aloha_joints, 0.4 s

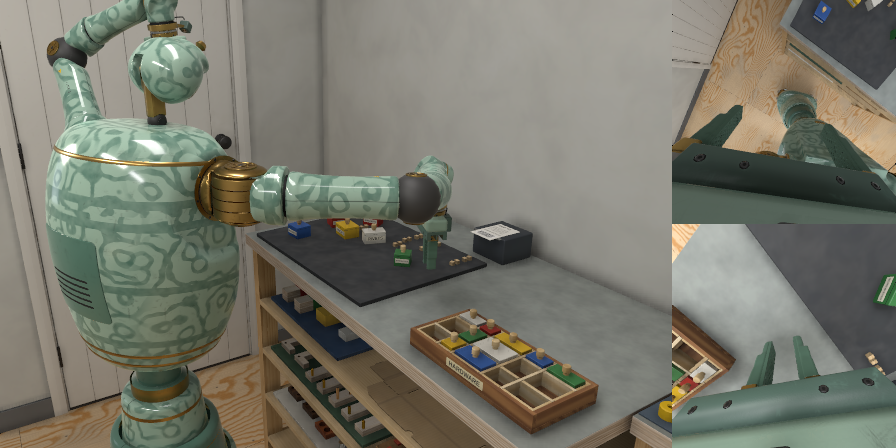R joints 95 57 -95 87 120 -101 -74, 519 -372 101, -1 -1 -100, 71 71 -1, 26. L joints 168 51 -105 110 -94 142 -172, 287 239 485, 10 0 -100, 1 -100 0, 110. Torso joints 335. Base. Camera -637 -1042 680, 72 60 -34, 63 -77 -1
[2.926, 0.887, -1.828, 1.915, -1.647, 2.485, -3.008, 1.00, 1.659, 0.995, -1.665, 1.516, 2.097, -1.756, -1.292, 0.24, 0.335, 0.000, 0.000, 0.000]

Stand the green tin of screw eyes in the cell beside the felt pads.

[2.926, 0.888, -1.828, 1.915, -1.646, 2.485, -3.008, 1.00, 1.660, 0.639, -1.668, 1.198, 2.122, -1.758, -1.057, 0.24, 0.335, 0.000, 0.000, 0.000]
